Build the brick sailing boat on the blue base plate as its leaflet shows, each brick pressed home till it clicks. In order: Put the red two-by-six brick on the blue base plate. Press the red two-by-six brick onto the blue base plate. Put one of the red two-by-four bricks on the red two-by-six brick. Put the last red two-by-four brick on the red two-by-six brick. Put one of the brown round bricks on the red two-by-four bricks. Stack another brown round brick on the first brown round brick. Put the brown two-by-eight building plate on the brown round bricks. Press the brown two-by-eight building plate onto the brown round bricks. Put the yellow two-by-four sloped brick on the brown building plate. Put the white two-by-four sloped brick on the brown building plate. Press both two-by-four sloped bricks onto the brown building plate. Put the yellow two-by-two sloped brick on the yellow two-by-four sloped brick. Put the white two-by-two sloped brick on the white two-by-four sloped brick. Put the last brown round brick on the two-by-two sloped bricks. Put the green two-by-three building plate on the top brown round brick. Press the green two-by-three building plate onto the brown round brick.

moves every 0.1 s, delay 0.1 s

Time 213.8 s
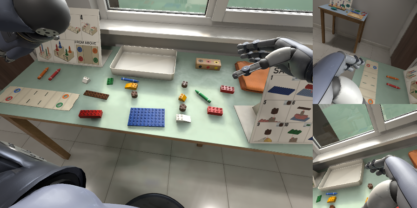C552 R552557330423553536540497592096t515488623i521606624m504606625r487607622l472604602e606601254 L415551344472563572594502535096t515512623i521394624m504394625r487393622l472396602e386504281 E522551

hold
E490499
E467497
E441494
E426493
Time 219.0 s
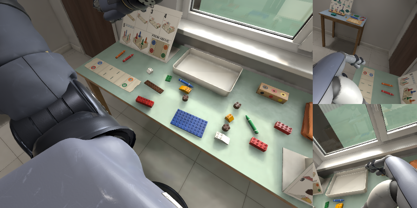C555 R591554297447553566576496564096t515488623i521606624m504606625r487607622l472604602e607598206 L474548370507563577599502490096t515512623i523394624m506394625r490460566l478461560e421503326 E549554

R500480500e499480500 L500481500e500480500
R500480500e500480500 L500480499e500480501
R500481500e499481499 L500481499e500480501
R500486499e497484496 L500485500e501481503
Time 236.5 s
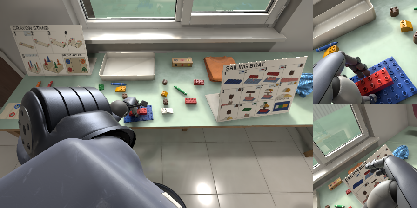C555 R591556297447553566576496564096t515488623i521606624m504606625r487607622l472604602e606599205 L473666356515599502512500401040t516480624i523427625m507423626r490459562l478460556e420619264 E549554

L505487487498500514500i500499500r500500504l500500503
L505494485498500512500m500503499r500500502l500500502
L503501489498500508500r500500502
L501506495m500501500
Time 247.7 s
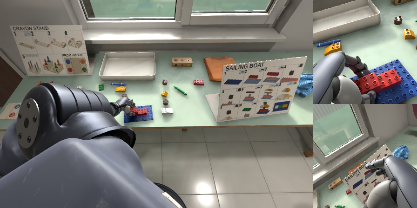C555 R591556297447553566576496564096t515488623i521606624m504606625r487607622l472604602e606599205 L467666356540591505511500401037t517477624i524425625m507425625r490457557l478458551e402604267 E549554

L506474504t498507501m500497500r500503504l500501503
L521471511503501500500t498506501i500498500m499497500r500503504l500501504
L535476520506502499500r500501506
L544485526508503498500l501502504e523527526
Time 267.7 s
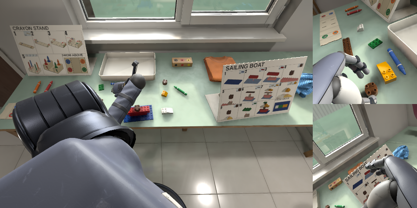C555 R591556297447553566576496564096t515488623i521606624m504606625r487607622l472604602e606599205 L452663385501591540600500498043t515482624i524423625m506423625r490460566l479461559e443630292 E549554

L497524502i500501500
L499518501
L500509500e499499500
Le498499501
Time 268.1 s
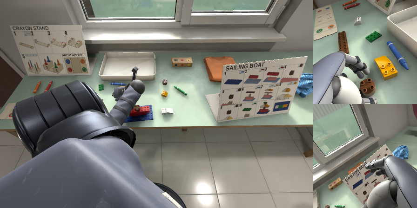C555 R591556297447553566576497564096t515488623i521606624m504606625r487607622l472604602e606599205 L451673386501591541600500498044t515483624i524424625m507424626r490460567l479461560e444630292 E549554

L500501499
Lm500501499
Lt500495500i500502500m500503499r500500499l500500499
Lt500489499i500505500m499506499r500500497l500500497
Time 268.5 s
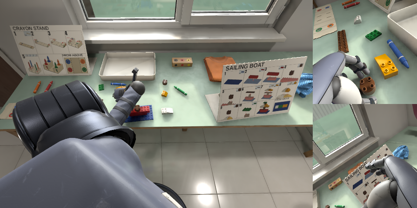C555 R591556297447553566576496564096t515488623i521606624m504606625r487607622l472604602e606599205 L451673386501591540600500498043t515482624i524424625m507425625r490460566l479461560e444630292 E549554

Lt501483497i499508499m499508498l501500497
Lt501483497i499509499m499509498r500500497
Lt502476492i499514497m500513496r500500497l501499497
Lt503472490i499516496m500516495
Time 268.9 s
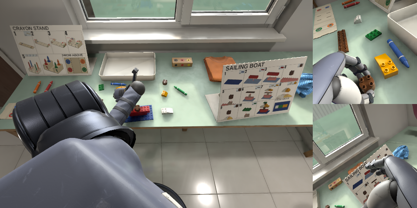C555 R591556297447553566576496564096t515488623i521606624m504606625r487607622l472604602e606599205 L451673386501591540600500498025t516471623i523430625m506431624r491460562l479461556e444630292 E549554

Lt503472489r500500497l500500498
Lt503470488i498517495m500517494r499500497l500500498
Lt503469487i498517495l500500498
Lm499517494r500499497l500499498
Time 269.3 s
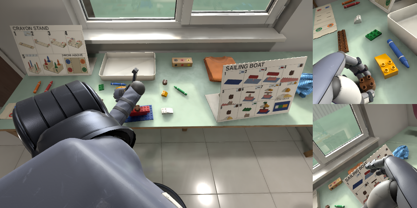C555 R591556297447553566576496564096t515488623i521606624m504606625r487607622l472604602e606599205 L451673386501591540600500498024t516471623i524432625m507432624r490460559l479460553e444630292 E549554

L500498500
L501487499
L502475497500502500500t503470488r499499499l500499499
L504471493500512500500
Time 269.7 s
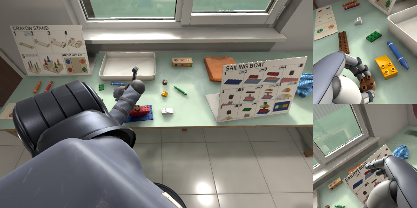C555 R591556297447553566576497564096t515488623i521606624m504606625r487607622l472604602e606599205 L451667385502591540600500496023t516471623i524432625m505433625r490459557l479459552e443630291 E549554

L507473488500522501500t502471488i497515496m500515494r500499499l500499499e468492484
L509478485500527501500t502472489r500498499e461488481
L511482484499529500500t502473489i498514496m500514495e462486480
L511485483499529500500t502473490e463483481
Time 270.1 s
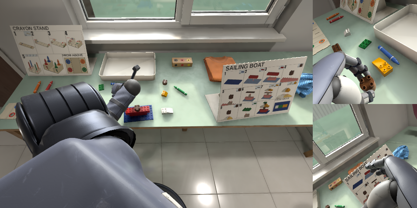C555 R591556297447553566576496565096t515488623i521606624m504606625r487607622l472604602e606599205 L456657379517592536590501456024t516471623i524432625m506433625r490457556l478458551e429625284 E549554

L512486483500529500500t502474490e463480483
L512488483500528500500e463477486
L512489483500528500500e464474489
L512489483500529500500e465471492
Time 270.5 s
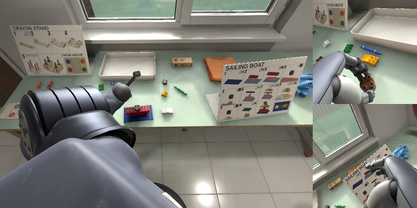C555 R591556297447553566576497565096t515488623i521606624m504606625r487607622l472604602e606599205 L461652372528592527568501427024t516471623i524432625m506433625r490457556l478458551e413616278 E549554

L513490482500529500500t501475491i498513496m500513495e466468495
L514491482500528500500e468466499
L515493481500528500500e471465502
L516497479500527500500e475467504
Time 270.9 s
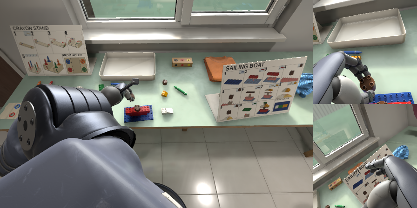C555 R591556297447553566576496565096t515488623i521606624m504606625r487607622l472604602e606599205 L468649364536592513532501405024t516471623i524432625m506433625r490457556l478458551e400602277 E549554

L515503480500523500500e481473505
L511513486500514500500
L505519493
L502514498500501500500
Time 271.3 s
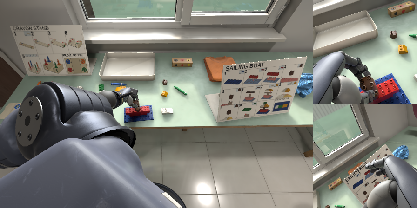C555 R591556297447553566576496564096t515488623i521606624m504606625r487607622l472604602e606599205 L472654357538593505510501401024t516471623i524432625m506433625r490457556l478458551e396597277 E549554

Lt502474490
hold
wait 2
L500501500500500501500
L500502500500500503500
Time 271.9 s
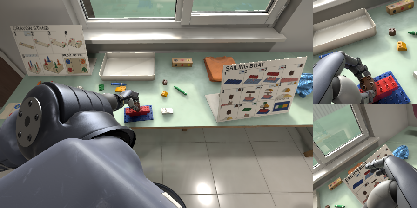C555 R591556297447553566576496564096t515488623i521606624m504606625r487607622l472604602e606599205 L472655357537593505510502400024t516471623i524432625m506433625r490457556l478458551e396597277 E549554

L500502501
hold
L500502500
L500504500
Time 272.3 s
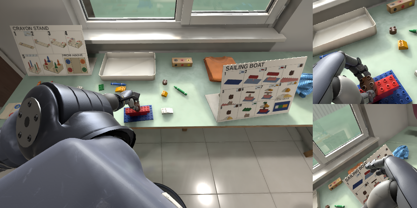C555 R591556297447553566576496564096t515488623i521606624m504606625r487607622l472604602e606599205 L472655357535594505510502400024t516471623i524432625m506433625r490457556l478458551e397598278 E549554

L500506499
L499508499
L498511498499500501500t502473489i498514496m500514494
L498513498
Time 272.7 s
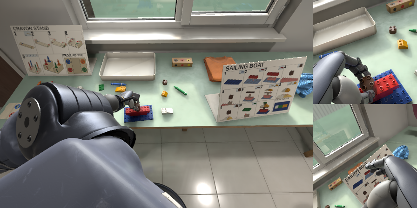C555 R591556297447553566576496564096t515488623i521606624m504606625r487607622l472604602e606600205 L472657358535593506510502400024t516471623i524432625m506432625r490457556l478458551e398599278 E549554

hold
Lt502471488i498516495m499516494
Lt502470488i498517495m499517494
hold
Lt502473490i498516496m500515495
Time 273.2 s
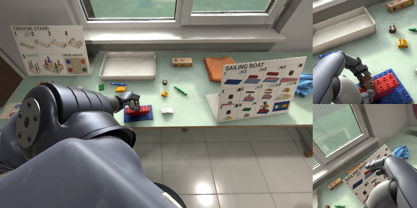C555 R591556297447553566576496564096t515488623i521606624m504606625r487607622l472604602e606600205 L472657358535593506509503400023t517470623i524432625m506432624r490457556l478458551e398599278 E549554

L499505499t501478493i498513497m500513496
L500501500t501485496i498509498m500509498
L500500501t500495499i499504499m500503499
L500501500t500500499i500500499m500500499
Lt500500499i500498500m500498500
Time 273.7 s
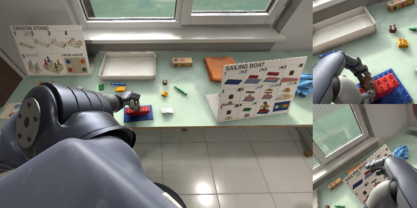C555 R591556297447553566576496564096t515488623i521606624m504606625r487607622l472604602e606599205 L472657357534594505509502400025t516472624i524431625m506432625r490457556l478458551e397599278 E549554

Lt500501500i500497500m500497500
Lt500502500i500497500m500497500
L500499500t500503500i500497500m500496500
L500491500t500504500i500499500m500498500r500501501l500500501
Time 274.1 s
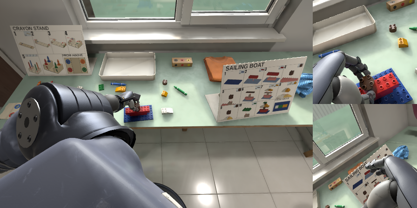C555 R591556297447553566576496564096t515488623i521606624m504606625r487607622l472604602e606599205 L472657357534594505510501400032t516475623i524427625m506428624r490457556l478458551e398599278 E549554

L500483500t499504500r500502503l500502504e494491505
L500475500t499504501r500503505l500501503e492487507
L500472500r500501506l501502505e492487507
L500475500m500500501r500501504l500500503
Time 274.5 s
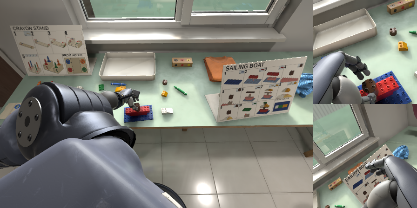C555 R591556297447553566576496564096t515488623i521606624m504606625r487607622l472604602e606599205 L472649357534594505510501400037t515479624i524427625m506427625r490460560l478459554e395594280 E549554

L501482500r500501503l500500503e498497500
L500490500r500500502l500500502e501502497
Lr500500502
Lr500500502
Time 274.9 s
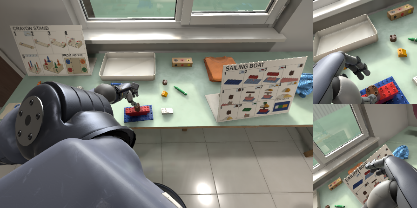C555 R591556297447553566576496564096t515488623i521606624m504606625r487607622l472604602e606599205 L472643357534594505510501400038t515480624i524427625m506427626r490460564l478460558e394594280 E549554

Ll501500501
Li500499500
Lt500503501i499495502m500504498
Lt500513502i497484502m499517487
Lt500524501i496479501m499527469
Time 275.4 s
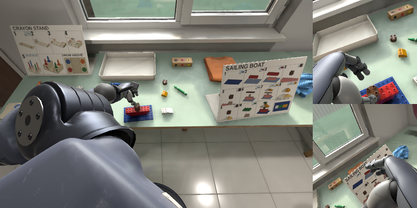C555 R591556297447553566576496564096t515488623i521606624m504606625r487607622l472604602e606599205 L472643357534594505510501400046t515489626i522416627m505439617r490460566l479460559e394594280 E549554

Lt500526498i495475497m500524461l500501500
Lt500519497i494483497m501512468
hold
Lm501501493
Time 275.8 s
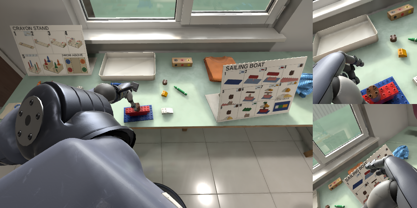C555 R591556297447553566576496564096t515488623i521606624m504606625r487607622l472604602e606599205 L472643357534594505510501400070t515511623i516395624m506457579r490460566l479461559e394594280 E549554

Lm500499495
hold
Lm500499498e508514489
Le518528478
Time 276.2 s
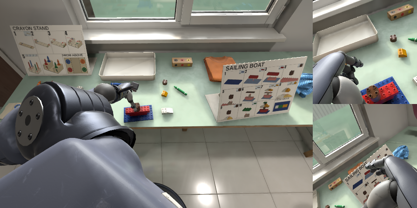C555 R591556297447553566576496564096t515488623i521606624m504606625r487607622l472604602e606599205 L472643357534594505510501400071t515512623i516396624m506456574r490460566l479461559e396596278 E549554

Le525534474
Le528533476
Le532532477
Le535531479
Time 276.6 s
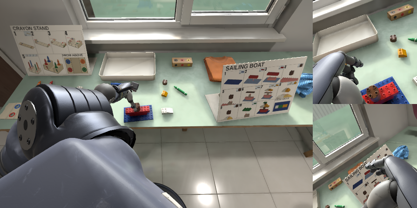C555 R591556297447553566576496564096t515488623i521606624m504606625r487607622l472604602e606599205 L472643357534594505510501400071t515512623i516396624m506456574r490460566l479461559e407610268 E549554

Le538529481
Le532523486
hold
hold
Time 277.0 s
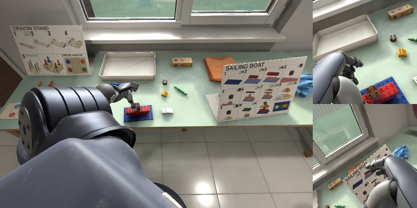C555 R591556297447553566576497564096t515488623i521606624m504606625r487607622l472604602e606599205 L472643357535594505510501400071t515512623i516396624m506456574r490460566l479461559e419619262 E549554

hold
L500500500
hold
hold
L489503504500501501500t500497501i500501500
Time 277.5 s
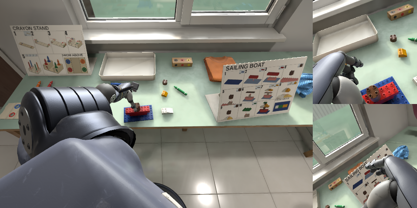C555 R591556297447553566576496564096t515488623i521606624m504606625r487607622l472604602e606599205 L472643357534594505510501400071t515512623i516396624m506456574r490460566l479461559e419619262 E549554

L475507508500501503500t500495502i499503501
L462510511499502505500t500491502i500504501m500500499
L456512513499503506500t500495501i500501500m500500499
L453513514500503507500t500495501i500504501
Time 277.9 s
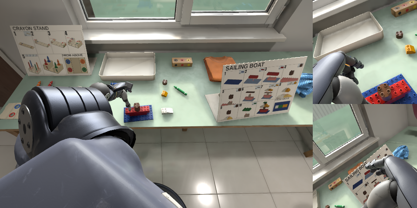C555 R591556297447553566576496565096t515488623i521606624m504606625r487607622l472604602e606599205 L461646361530595503507501400062t515506625i515401626m506456574r490460566l479461559e411613264 E549554

L452513514500503507500t500485502i500515502m500500497r500499498l500499498
L452513514500504507500t500499500i500503500m500500501r500499500l500500501
L452513515500504508500t500499498r500500501l500500501
L452513515500503508500t500506498i500495498
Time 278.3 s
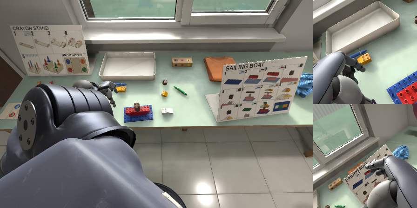C555 R591556297447553566576496565096t515488623i521606624m504606625r487607622l472604602e606599205 L440652367520598501501501400050t515498626i515409627m506456573r490460565l479461559e403605266 E549554

L452513514500503508500t500501499i500500499
L453513514500504508500t500497499i500503499
L453514514500504508500i500504498e492491512
L454516513500503507500t500497499i500505495e496495512
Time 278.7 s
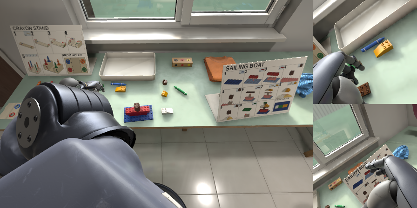C555 R591556297447553566576496564096t515488623i521606624m504606625r487607622l472604602e606599205 L416658373507600500495500400049t515497624i515409625m506456574r490460566l478461560e398599272 E549554

L458519512501502506500t500495495i500509488
L469520509501502505500t501490487i501512484
L482520505t501489484
L493512502t499495491i500503495
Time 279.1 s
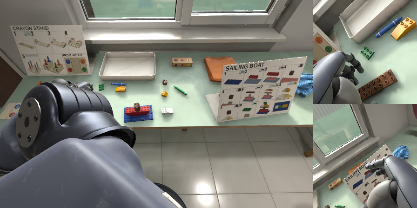C555 R591556297447553566576496564096t515488623i521606624m504606625r487607622l472604602e606599205 L403666377501600500492500400034t516488615i516422610m506456574r490460566l478461560e397598276 E549554

L498504500t500496494i500501499
Lt499499501i500503499m500500499r500500499l501500499
Lt500498498i500501500m500500499r500499500l501500500
L500502500t500499499i500502499r500500499
